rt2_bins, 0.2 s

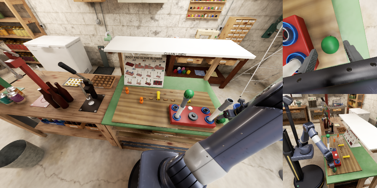R 417 -388 88, 26 0 -97, -1 -100 0, 66. Base. Camera 19 161 703, 68 8 -73, 11 -99 0

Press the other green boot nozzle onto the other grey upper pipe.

0 131 128 112 128 128 128 103 128 128 128
